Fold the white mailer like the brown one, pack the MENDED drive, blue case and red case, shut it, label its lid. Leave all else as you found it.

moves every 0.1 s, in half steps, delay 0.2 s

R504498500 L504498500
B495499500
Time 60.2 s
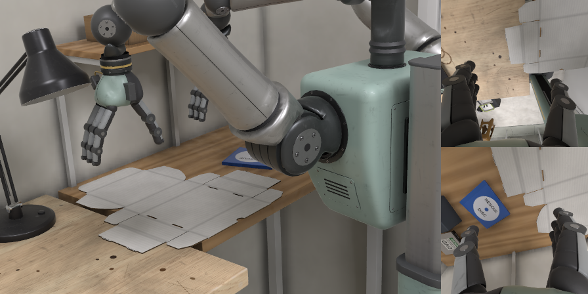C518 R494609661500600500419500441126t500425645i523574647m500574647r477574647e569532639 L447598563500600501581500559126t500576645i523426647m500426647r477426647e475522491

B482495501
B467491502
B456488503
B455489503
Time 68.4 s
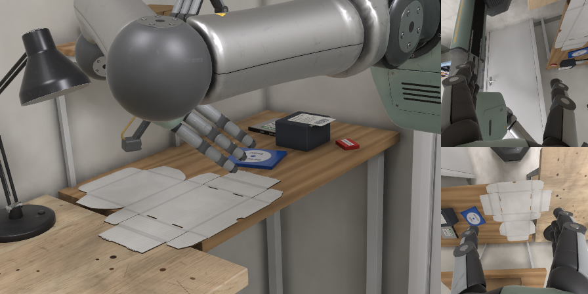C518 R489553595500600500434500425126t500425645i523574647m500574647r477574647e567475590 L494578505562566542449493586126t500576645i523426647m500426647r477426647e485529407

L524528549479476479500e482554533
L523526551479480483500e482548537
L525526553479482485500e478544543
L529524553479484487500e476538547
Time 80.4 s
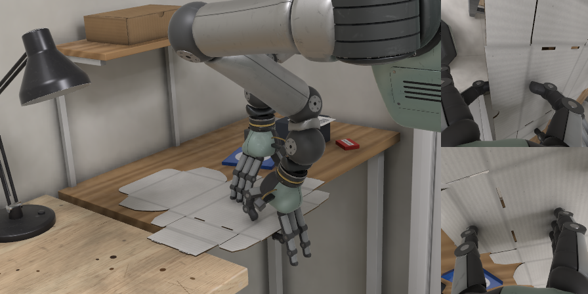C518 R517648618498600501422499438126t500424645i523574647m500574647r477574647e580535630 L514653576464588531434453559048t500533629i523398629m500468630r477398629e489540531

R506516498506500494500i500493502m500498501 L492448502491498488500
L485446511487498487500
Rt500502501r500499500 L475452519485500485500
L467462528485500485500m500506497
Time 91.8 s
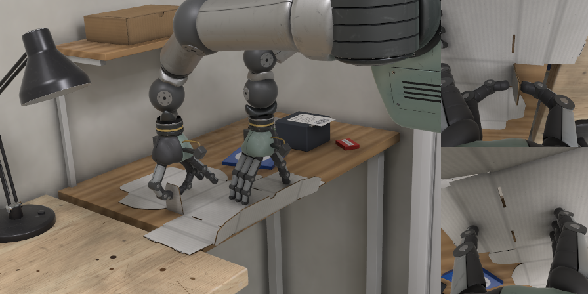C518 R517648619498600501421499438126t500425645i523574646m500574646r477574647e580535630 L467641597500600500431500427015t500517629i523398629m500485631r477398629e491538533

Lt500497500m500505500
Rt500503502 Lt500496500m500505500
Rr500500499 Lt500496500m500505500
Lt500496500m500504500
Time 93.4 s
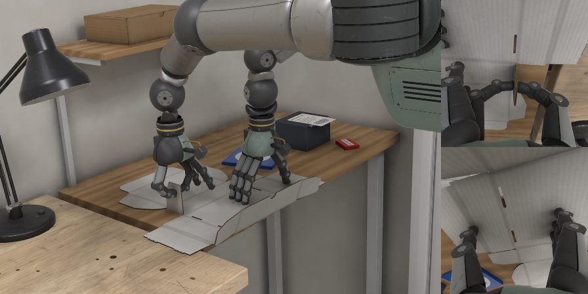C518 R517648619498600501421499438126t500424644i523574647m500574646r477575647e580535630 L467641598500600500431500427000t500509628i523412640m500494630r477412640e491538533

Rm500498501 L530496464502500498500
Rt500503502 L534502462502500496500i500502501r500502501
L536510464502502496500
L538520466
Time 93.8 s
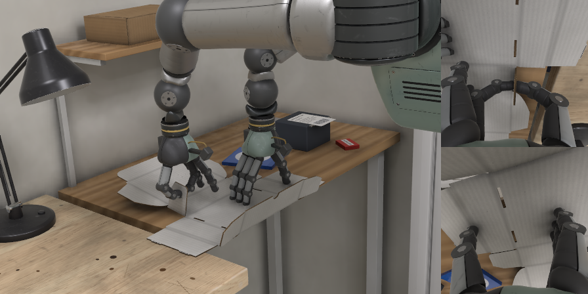C518 R517648618498600501423499436126t500424644i523574647m500574647r477575646e580535630 L471640594501600502432502427000t500509628i523417643m500494631r477417643e485535527

Rr500498501 L538530468500502496500
L537542470
L529550475
Ri500486504 L523556483
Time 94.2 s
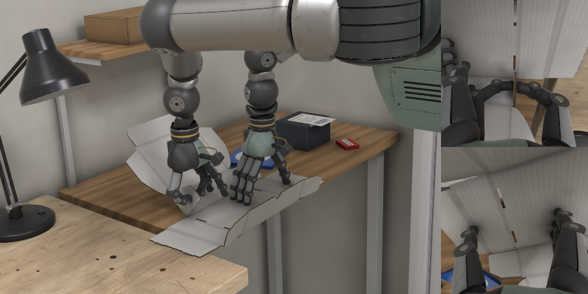C518 R517648618498600501423499436126t500424645i523573647m500574647r477574647e580535630 L477642588502600504432505426000t500510627i523419644m500494631r477419644e478535520

Rr500499500 L514548491
Rm500499500 L506536498
L502524502
Ri500487504
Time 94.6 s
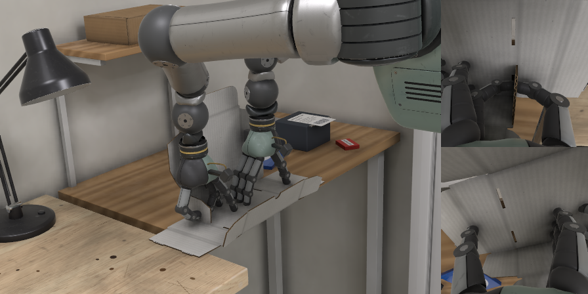C518 R517648618498600501423499436126t500424645i523573647m500574647r477574647e579536629 L481649584503600504432505427000t500510627i523419644m500494630r477419644e478540518

Rm500499500
hold
R506516504i500489503m500498500r500498500
R512490505506504496500t500505500i500494501m500496500r500495500
R520456507506508496500t500508500i500492500m500492500r500492500e510464507
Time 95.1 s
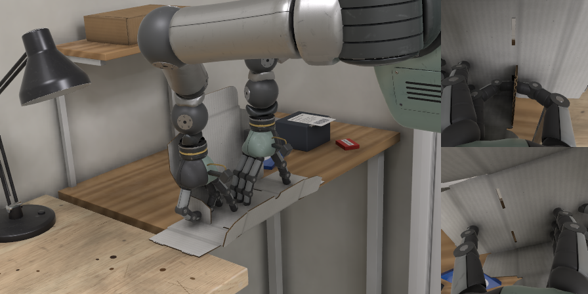C518 R517648618498600501423499436126t500424645i523573647m500574646r477574646e579536629 L481649584503600505432506427000t500510627i523419644m500494630r477419644e477540517

R522444507502518500500t500509499i500493499m500491500r500490500 Li500501500m500525481r500501500
R522458507498530506500t500510499i500492499m500490500r500490500
R524478509496536508500t500508499i500491499m500490500r500489500
R525482513494536508500t500508500i500490500m500489500r500489500 Li500503501r500503501
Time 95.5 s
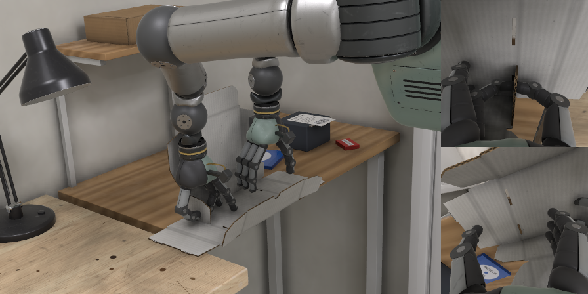C518 R521640619499600502417500444114t500433645i523563647m500565647r477564647e583530632 L481649585504600505432506427000t500510627i523419644m500494630r477419644e477540517

R525484513494536506500t500507500i500489500m500488500r500489500
R527486511494536506500t500507500i500489500m500488500r500489500
R527486511494536508500t500507500i500489500m500488500r500488500
R527486513494536508500t500508500i500489500m500489500r500488500
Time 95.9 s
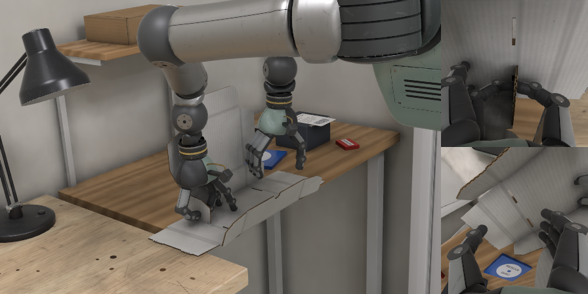C518 R526636621493600500405493469092t500442645i523551647m500551647r477551647e594530637 L481649585503600505432506427000t500510627i523419644m500494630r477419644e477540518

R525486513494536508500t500509500i500489500m500488500r500488500e549498514
R523486511494536508500t500510500i500488500m500488500r500488500e545496512
R523486513496536508500t500510500i500488500m500488500r500489500
R519488515496536508500t500510500i500495500m500495500r500495500
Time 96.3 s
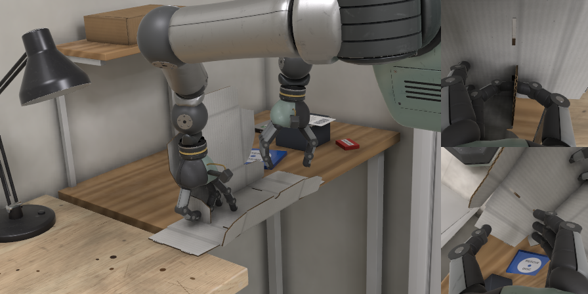C518 R532633624486599498401486496071t500450645i523539647m500538647r477537647e605530640 L481649585503600505432506427000t500510627i523419644m500494630r477419644e477540517

R517492517494536508500t500510500i500495500m500495500r500496500
R513492521494536508500t500510500
R509494524494536508500t500511500r500498500
R503496526494536508500t500508499i500494499m500495499r500495499
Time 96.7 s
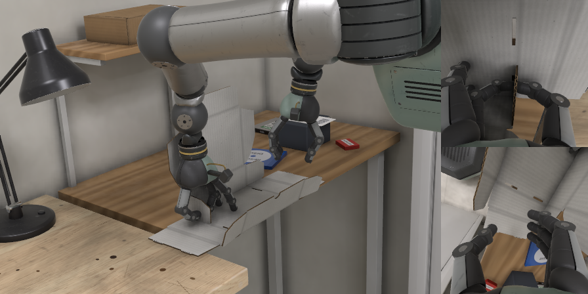C518 R536630628480598500405481523052t500461645i523530647m500530647r477530647e616531642 L481649585503600505432506427000t500510627i523419644m500494630r477419644e477540517

R499498526494536508500t500501500i500499500m500499500r500499500
R495500526496536508500t500502500
R478500535496528506500t500502500m500502500e496502500
R456504546498518504500i500501500e464502498
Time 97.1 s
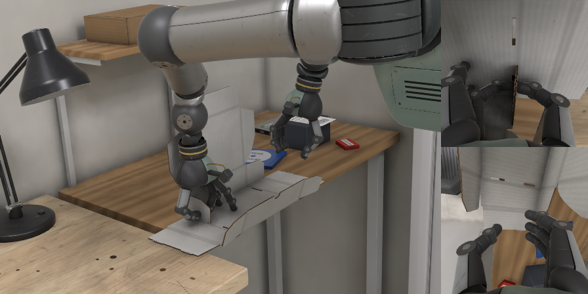C518 R536629633474597502416477549041t500468645i523527647m500526646r477527646e622533643 L481649585503600505432506427000t500510627i523419644m500494630r477419644e477540517

R442516545498510502500m500501500e448510497
R440532535e438516493 Le513506517
R457548518e450524493
R476554503
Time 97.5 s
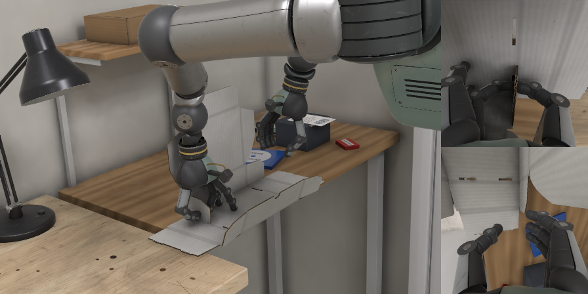C518 R527632642472596503423476560041t500470645i523528647m500528646r477528647e617534642 L481649585503600505432506427000t500510627i523419644m500494630r477419644e477540518

R509546484500504500500 L502520496
R536516466498510498500
R544502452498510494500
R537498444500506492500
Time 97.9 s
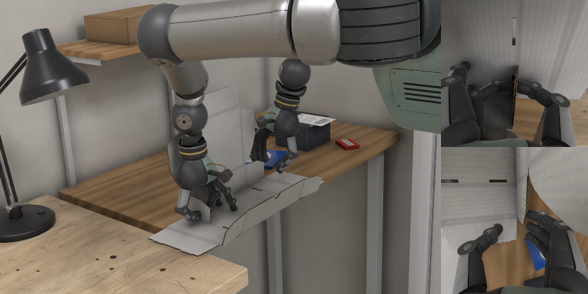C518 R524641641473596503425476561041t500470645i523528647m500528647r477528647e610539641 L481649585503600505432506427000t500510627i523419644m500495630r477419644e477539518

R521498437504500492500e488494499
R507496438508496494500i500498499
R489498438514492495500
R477500439518490497500i500497499
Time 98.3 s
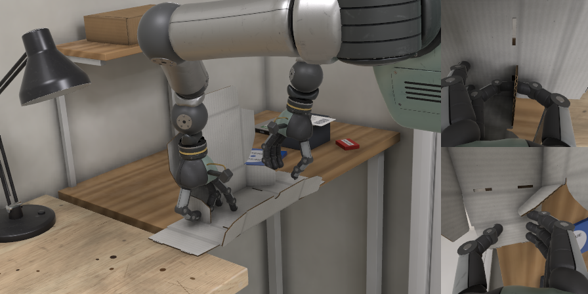C518 R531641629477597505426479563041t500470645i523530647m500528647r477528647e613539642 L481649585503600505432506427000t500510627i523419644m500495630r477419644e477539518

R463502448524488501500
R454502454528486507500
R444502467531484510500i500498500e429508476
R441502483529484511500e433502473
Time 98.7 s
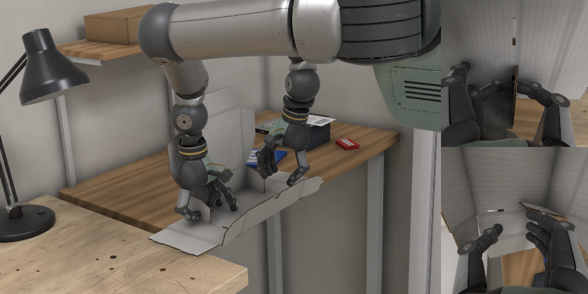C518 R526641618477595518421470554041t500470645i523528646m500528647r477528647e602540639 L481649585503600505432506427000t500510627i523419644m500495630r477419644e477539518

R456502494520490507500e453504480
R480500499510494503500
R494500500i500502501
R500500502
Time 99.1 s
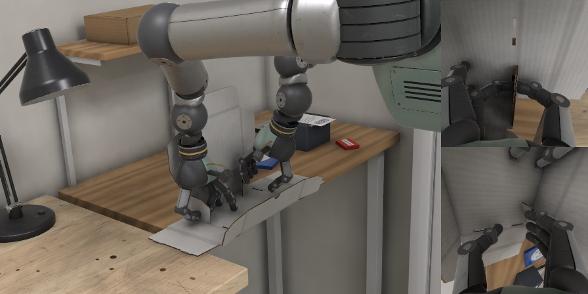C518 R515641615469589532419457540041t500470645i523526646m500528647r477528647e589541634 L481649585504600505432506427000t500510627i523419644m500494630r477419644e477539518

hold
Ri500502500
hold
Ri500502500
hold
R496502502
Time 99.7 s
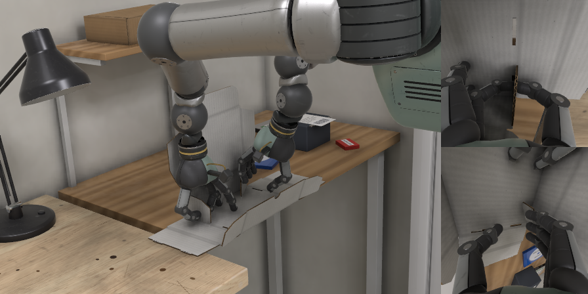C518 R515641615468589532419456539041t500470645i523527646m500528647r477528647e589541634 L481649585503600505432506427000t500510627i523419644m500495630r477419644e477539518

Ri500502500
R498502502
hold
hold
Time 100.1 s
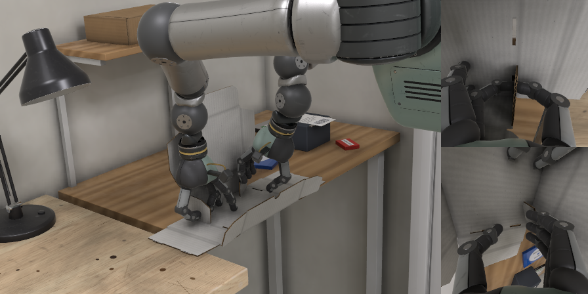C518 R515641615468589532419456539041t500470645i523528646m500528647r477528647e589541634 L481649585503600505432506427000t500510627i523419644m500495630r477419644e477539518

R514460497498500502500
R532424494496498506500
R560428499494498508500i500500501e578460534
R586454504494498508500i500499500e602472535
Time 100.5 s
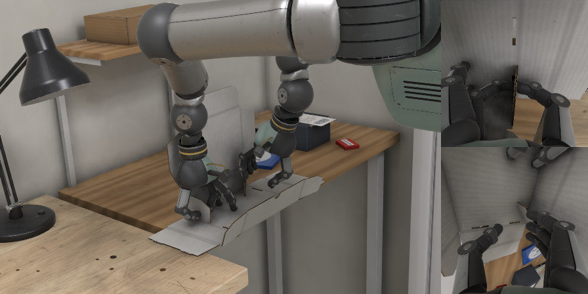C518 R516636615466589532420456539041t500470645i523529646m500528647r477528647e590540635 L481649585504600505432506427000t500510627i523419644m500494630r477419644e477539518

R598476499494498506500e609488527
R597490485494498506500e609502517
R587512476494498506500e596514507
R573532472494498506500e584524502
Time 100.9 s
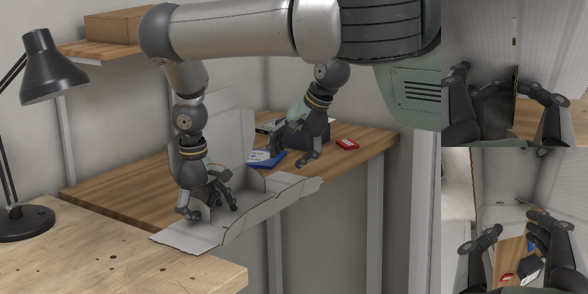C518 R535627614461588527421453540041t500470645i523528647m500528647r477528647e610534641 L481649585503600505432506427000t500510627i523419644m500495630r477419644e477539518

R541556482e552536497
R508566498
R481540521500496500500
R466502538502490500500
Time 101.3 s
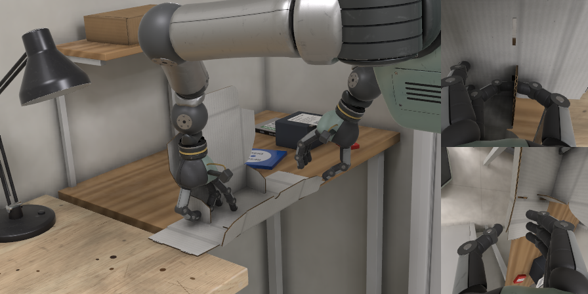C518 R547635610457587524423451540041t500470645i523528646m500528647r477528647e628539642 L481649585503600505432506427000t500510627i523419644m500495630r477419644e477539518

R454480536502480500500
R445478525502472498500
R440480509502468496500
R440484495502466494500e454484502
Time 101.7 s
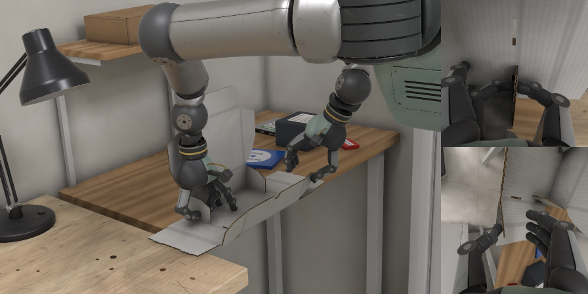C518 R540636617455587521419451531041t500470645i523528646m500528647r477528647e628540642 L481649585503600505432506427000t500510627i523419644m500495630r477419644e477539518

R445490483504464492500t500502500e444482501
R451494476503464490500e438482497
R460498470503466484500
R468502468503466482500t500502499
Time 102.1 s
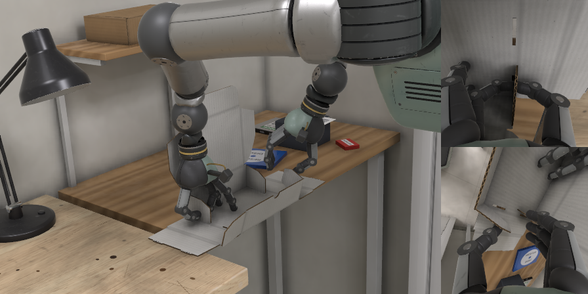C518 R528634615456589511411455508041t500469645i523528646m500528647r477528647e620536642 L481649585503600505432506427000t500510627i523419644m500495630r477419644e477539518

R472504463501468480500t500502499
R476504463501468480500
R482506459503470480500
R488510459505474482500
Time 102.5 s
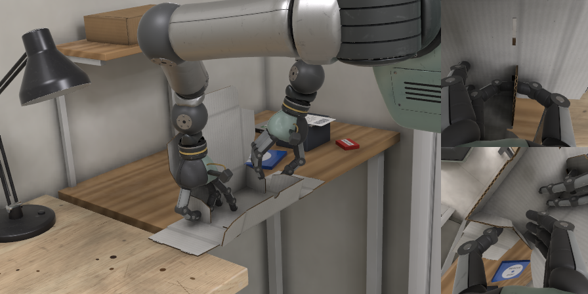C518 R521634607467594503407467484040t500470645i523528646m500528647r477528647e605533640 L481649585503600505432506427000t500510627i523419644m500495630r477419644e477539518

R493508470503482488500
R497504486
hold
hold
